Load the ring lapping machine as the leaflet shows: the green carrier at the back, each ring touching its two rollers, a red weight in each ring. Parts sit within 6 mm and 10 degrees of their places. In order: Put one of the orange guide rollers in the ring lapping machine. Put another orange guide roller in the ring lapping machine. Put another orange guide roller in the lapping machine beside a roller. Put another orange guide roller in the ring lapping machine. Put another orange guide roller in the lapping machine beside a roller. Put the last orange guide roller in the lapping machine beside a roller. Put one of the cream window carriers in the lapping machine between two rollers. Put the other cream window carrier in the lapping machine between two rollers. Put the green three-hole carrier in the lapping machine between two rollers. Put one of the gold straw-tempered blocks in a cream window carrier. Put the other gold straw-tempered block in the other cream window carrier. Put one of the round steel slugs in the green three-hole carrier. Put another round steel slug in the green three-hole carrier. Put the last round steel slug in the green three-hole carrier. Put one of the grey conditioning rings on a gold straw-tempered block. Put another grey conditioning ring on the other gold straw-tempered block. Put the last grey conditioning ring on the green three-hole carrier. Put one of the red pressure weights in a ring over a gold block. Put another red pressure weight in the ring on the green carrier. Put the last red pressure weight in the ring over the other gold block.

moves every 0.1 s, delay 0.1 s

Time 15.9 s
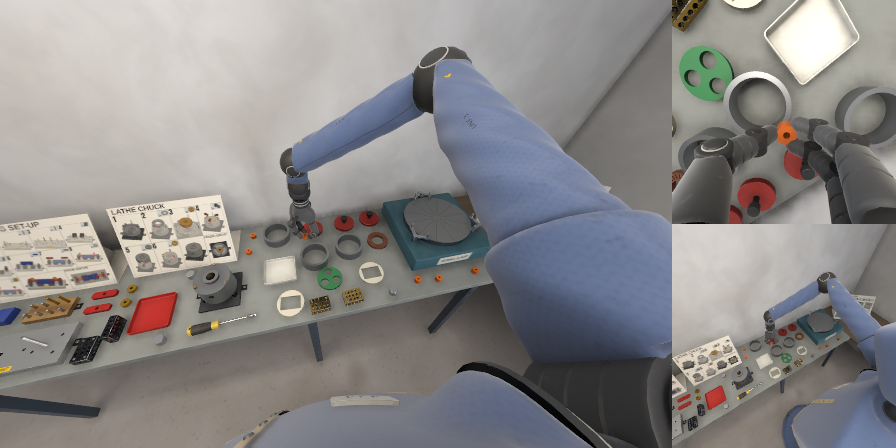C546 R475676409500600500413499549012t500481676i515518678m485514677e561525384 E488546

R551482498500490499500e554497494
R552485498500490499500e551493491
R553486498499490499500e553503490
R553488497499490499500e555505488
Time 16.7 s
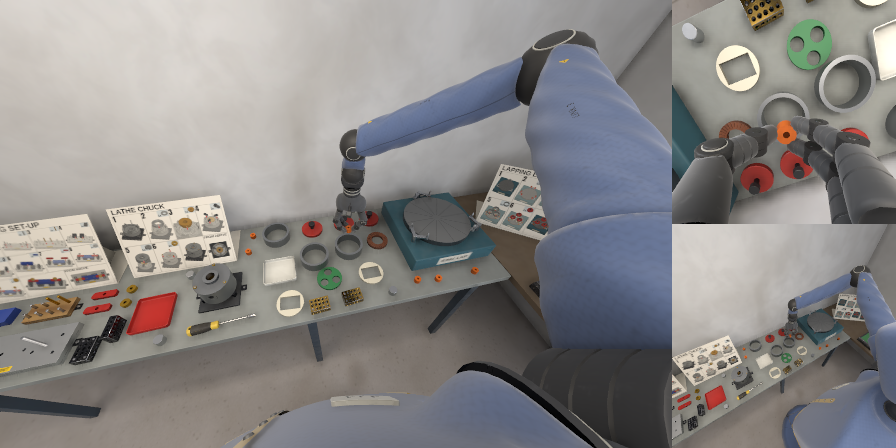C546 R521663407499600500402499520013t500481676i515518678m485515677e608521374 E488546

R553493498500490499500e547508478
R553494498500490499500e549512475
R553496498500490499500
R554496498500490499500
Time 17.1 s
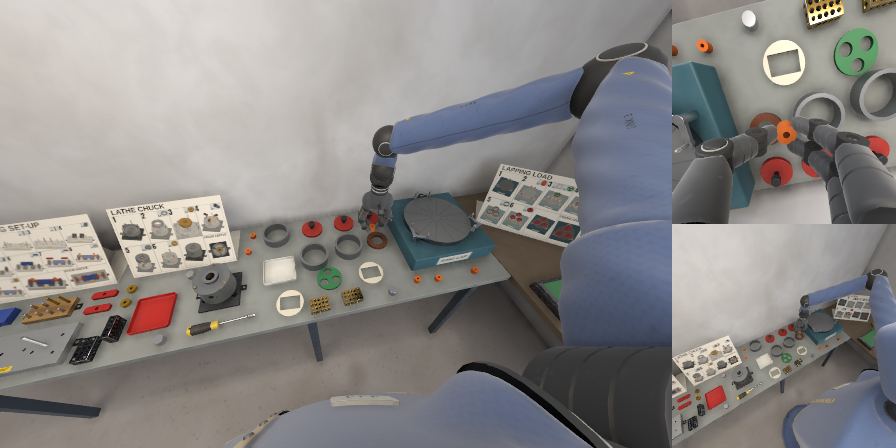C546 R544661407500600500400500504013t500481676i515518678m485515677e631525364 E488546

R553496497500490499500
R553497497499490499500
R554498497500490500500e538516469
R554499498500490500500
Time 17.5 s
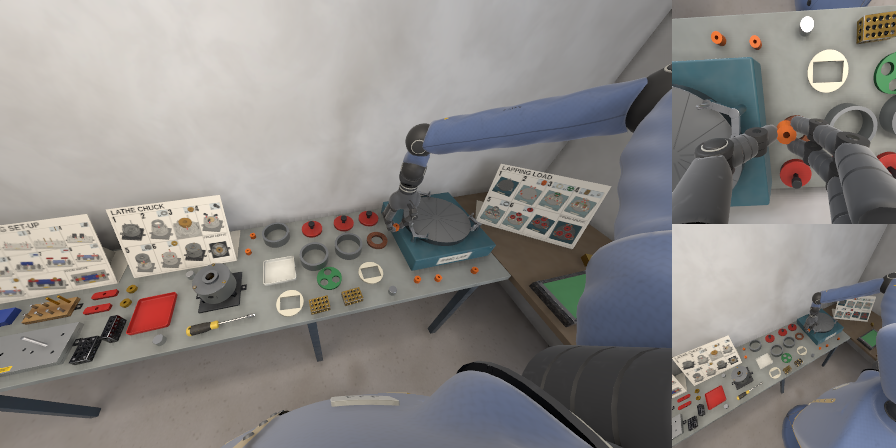C546 R568660406500600500401500489013t500481676i515518678m485515677e648526351 E488546

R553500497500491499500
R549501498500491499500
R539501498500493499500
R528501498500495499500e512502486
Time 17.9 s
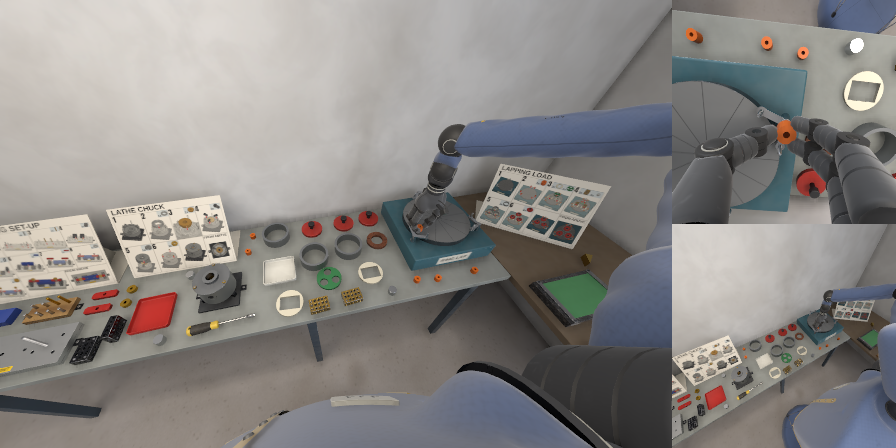C546 R591661405499600500403499474013t500481676i515518678m485515677e663532337 E488546

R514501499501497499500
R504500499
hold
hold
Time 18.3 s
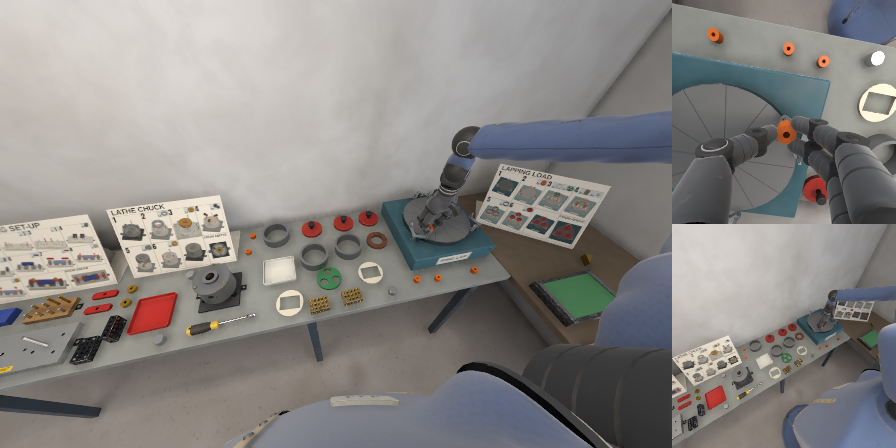C546 R600662405499600500405499469013t500481676i515518678m485515677e667532332 E488546

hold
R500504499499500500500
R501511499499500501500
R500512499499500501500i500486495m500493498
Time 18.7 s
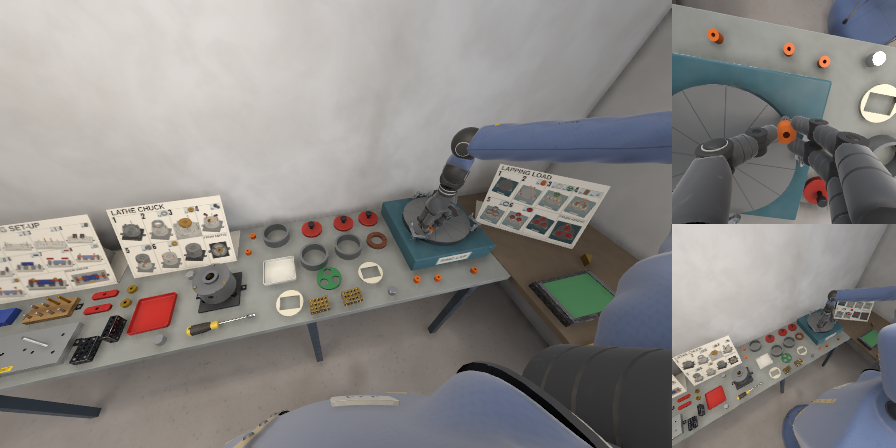C546 R600664405499600499405499469013t500481676i515518678m485515677e667533333 E488546

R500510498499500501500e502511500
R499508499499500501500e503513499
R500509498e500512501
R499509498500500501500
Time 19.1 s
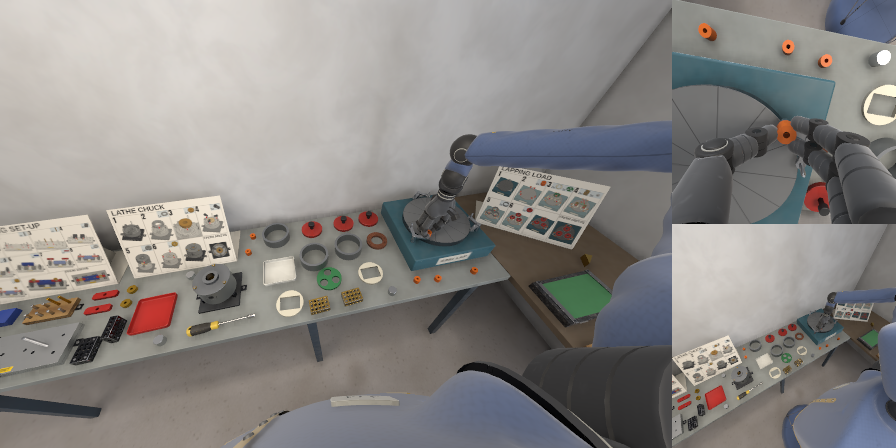C546 R600669405498600498405497469013t500481676i515518678m485515678e667537333 E488546

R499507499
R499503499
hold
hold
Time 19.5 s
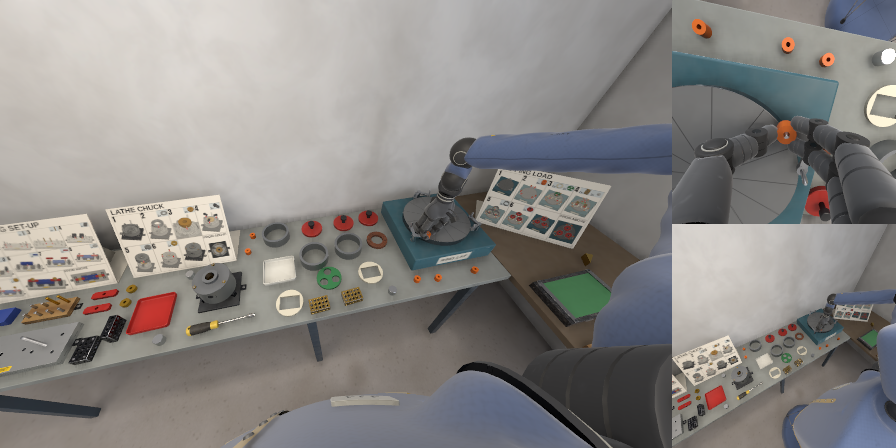C546 R600671405497600498405496469013t500481676i515518678m485515678e667538333 E488546

Rt500510496i500489496m500494498
R499498498t500503499i500496499m500498500
Rt500499500i500501500m500501500
R499498499t500498500i500502500m500502500
Rt500497500i500503500m500504500
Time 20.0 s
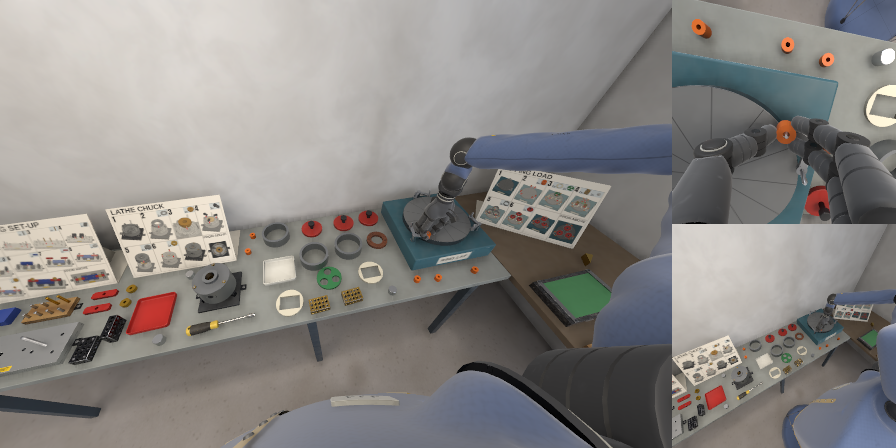C546 R600671405497600498405496469015t500479676i515519679m485516678e667538333 E488546

Rt500496500i500504500m500505500
Rt500494500i500507500m500509500
Rt500496500i500505500m500507500
hold
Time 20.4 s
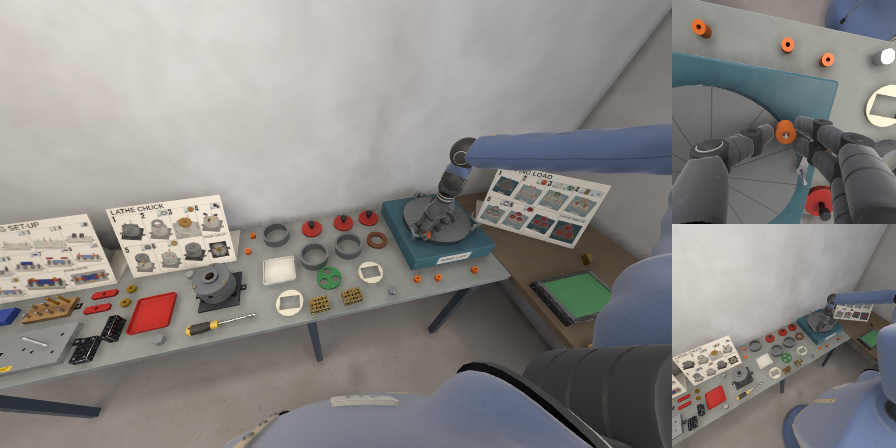C546 R600671405497600498405496469027t500474676i515524679m485523678e667538333 E488546

R499497499t500498500
R499491499500500499500m500501500
R500484498t500499500
R500479496501500499500
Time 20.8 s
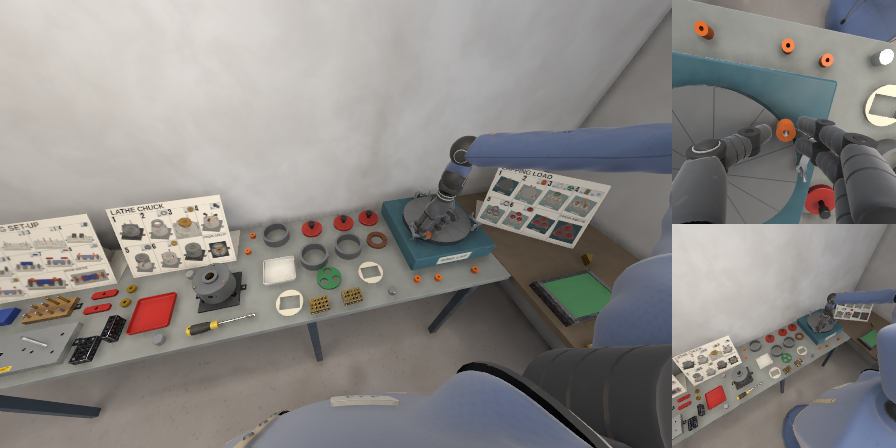C546 R600669405498600498405497469031t500472676i515526679m485526678e667538333 E488546

R501479492501500499500
R505488480
R509499468500500499500e516504479
R513510459501500499500e519507473
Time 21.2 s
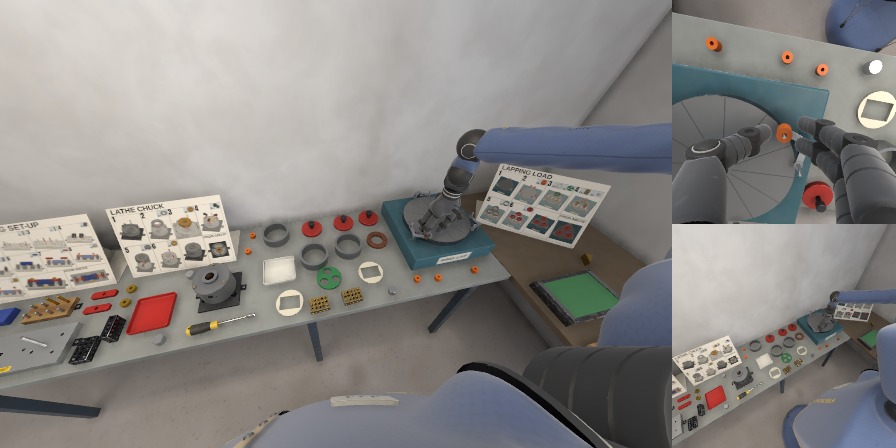C546 R602663399499600499405498469032t500472676i515526679m485526678e671537328 E488546

R514518455501500499500
R512527456
R510533462500500499500
R508538470
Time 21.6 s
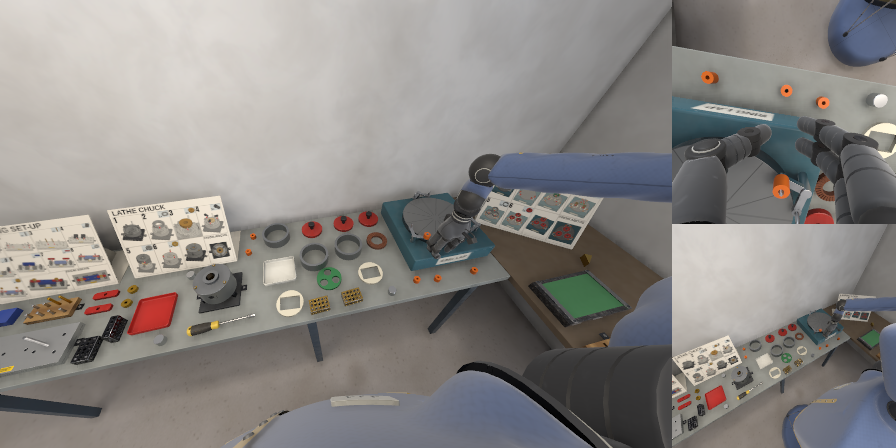C546 R607674381500600500405500469032t500472676i515526679m485526678e679543316 E488546

R506540477
R504534485
R502524492e501512498
R500512496e502509497
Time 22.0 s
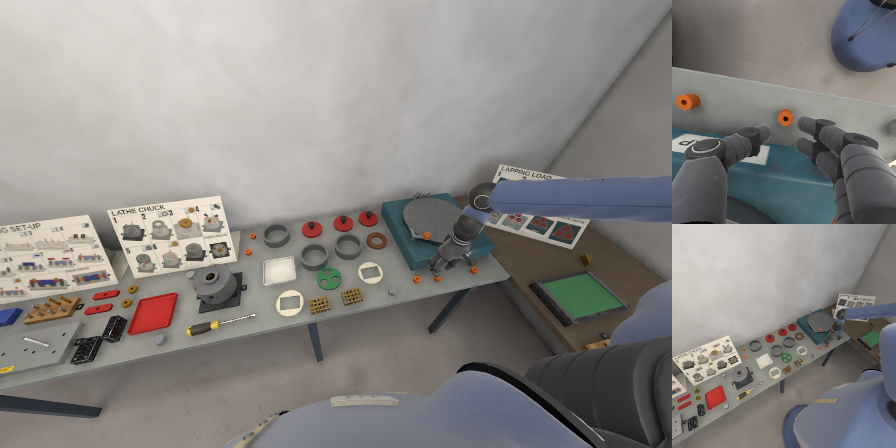C546 R610690372501600499405501469032t500472676i515526679m485526678e680548313 E488546

hold
hold
hold
hold
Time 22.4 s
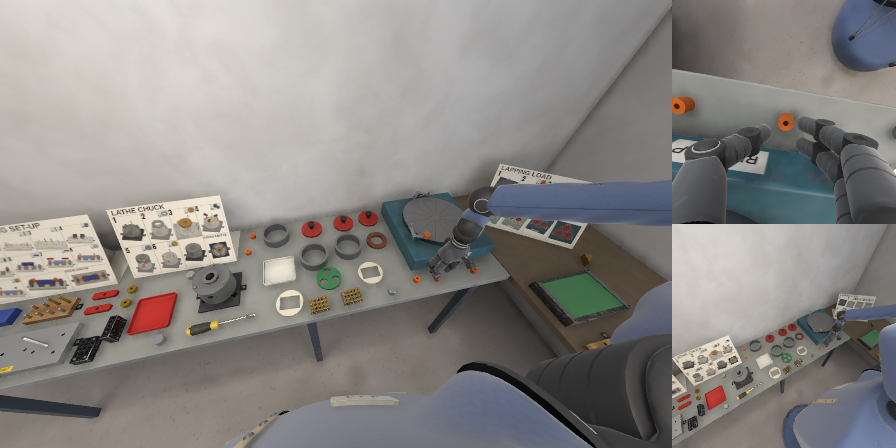C546 R610692372501600500405500469032t500472676i515526679m485526678e681550313 E488546

hold
R499506499
R499514498e500512500
R499517498500500501500e500514499
R500516498e499506502
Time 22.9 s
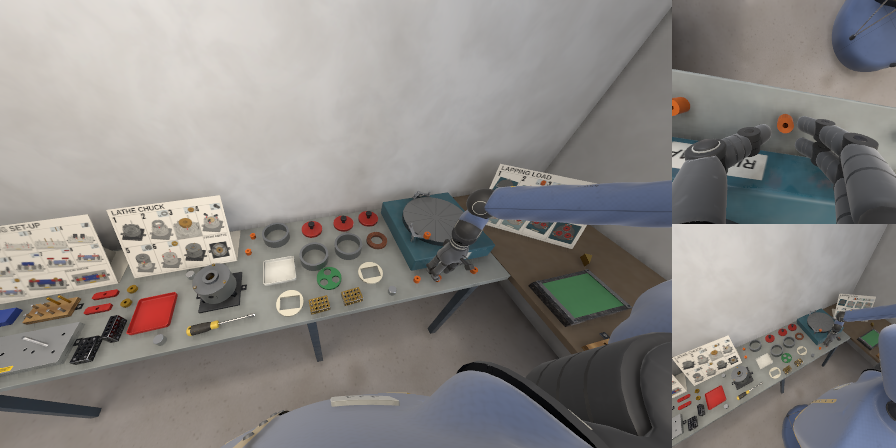C546 R610695372501600500405500469032t500472676i515526679m485526678e680552314 E488546

R500511499e498503503
R499508499501500500500e499505501
Re499502501
R499500499
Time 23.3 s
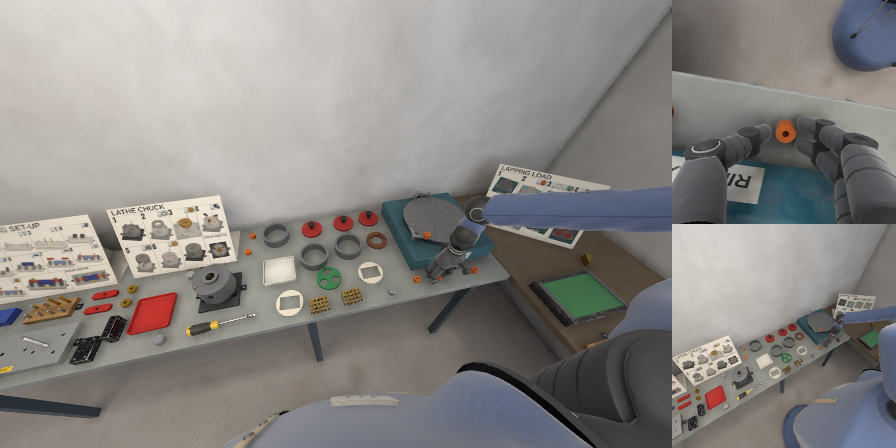C546 R610702372500600500405500469032t500472676i515526679m485526678e679555315 E488546

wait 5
R499498499
hold
hold
Rt500505500i500494499m500495500
R499498499
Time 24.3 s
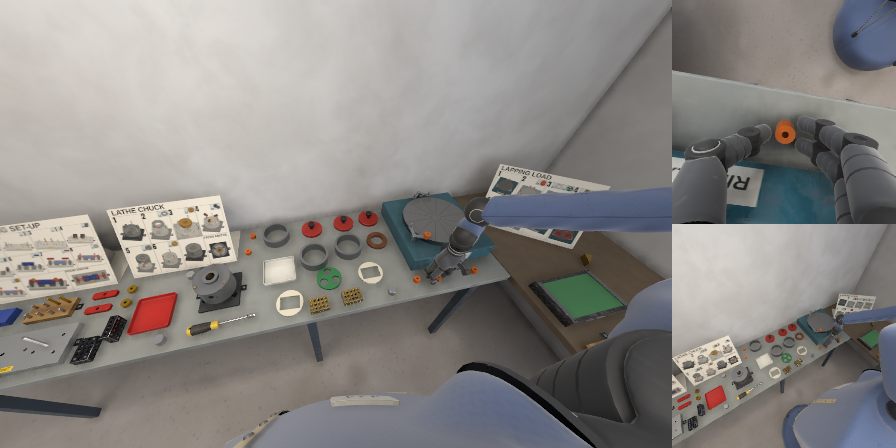C546 R610702372500600500405500469031t500472676i515526679m485526678e679555315 E488546

Ri500494500
Rt500505500i500495500m500495500
Rt500505500i500495500m500495500
Ri500495500
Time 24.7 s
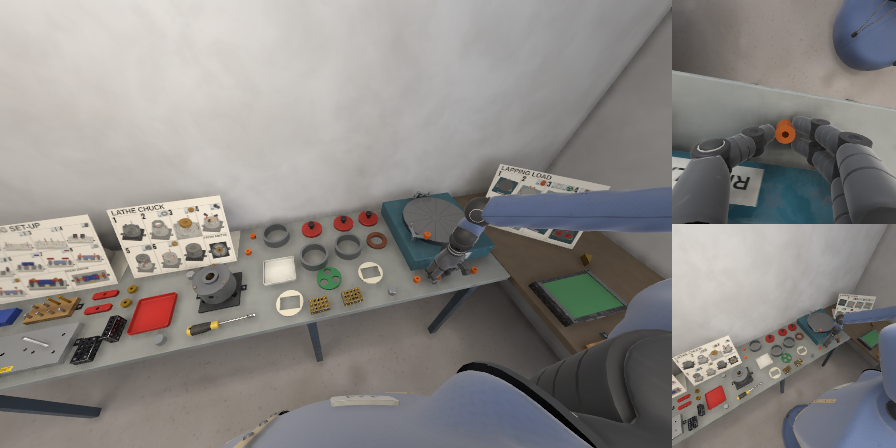C546 R610702372500600500405500469019t500478677i515520678m485520678e679554315 E488546

Rt500499500i500500499m500495500
Rt500503499i500497499m500498499
Rt500509497i500493498m500495498
Rt500515495i500490497m500492497
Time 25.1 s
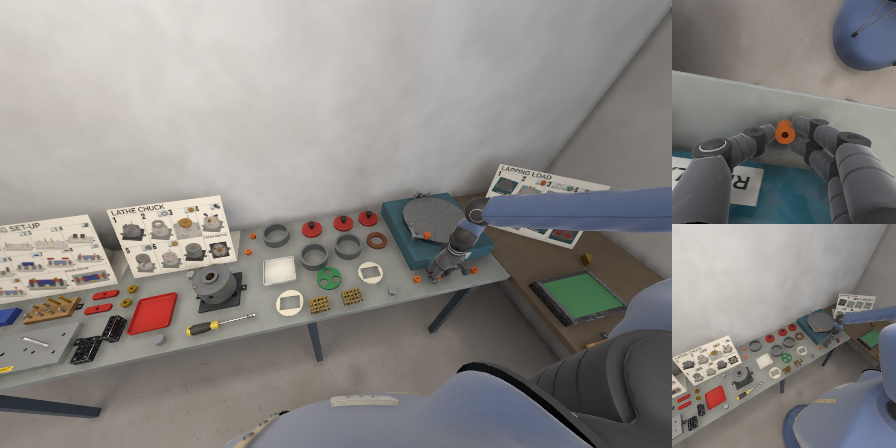C546 R610702372500600500405500469017t500478677i515518678m485517678e679554315 E488546

Rt500511496i500492497m500494498
Rt500510496i500491497m500493498
hold
hold
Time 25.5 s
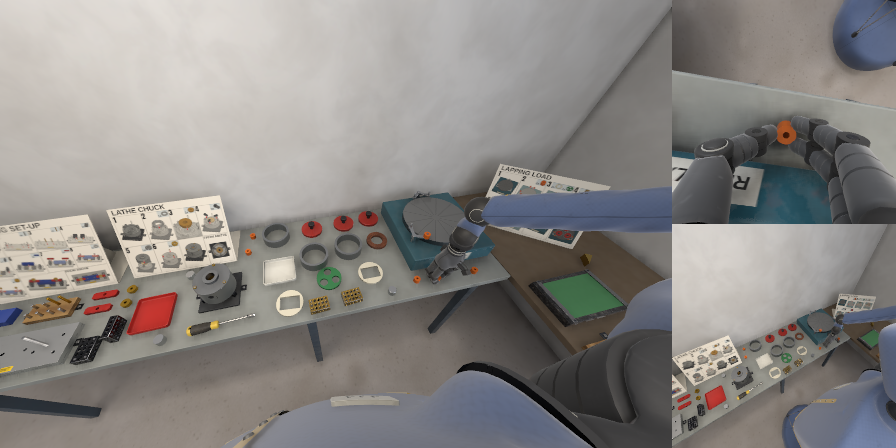C546 R610702372500600500405500469014t500481676i515518678m485517678e679554315 E488546

R499491499
R500482500
R503472502
R506465505
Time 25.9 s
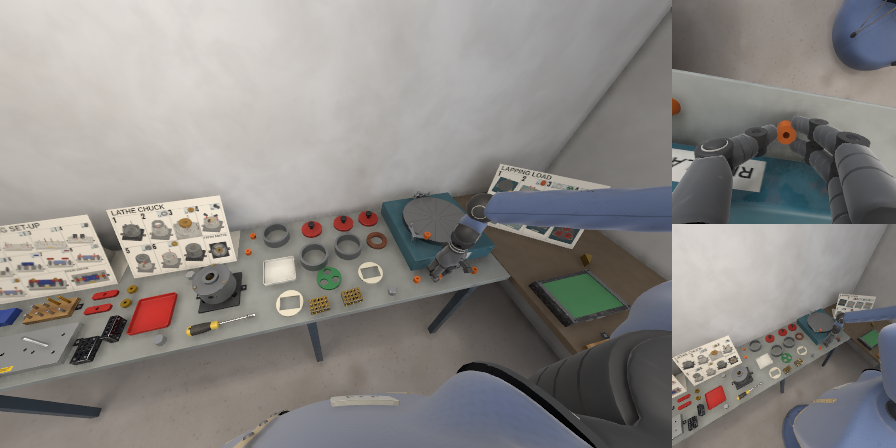C546 R610697372500600500405500469014t500481676i515518678m485517678e680554313 E488546

R512461511t500510496i500490497m500492497
R518460518t500512495i500489496m500491496
R522462523t500513495i500488496m500490496
R525465526t500514494i500487495m500489496
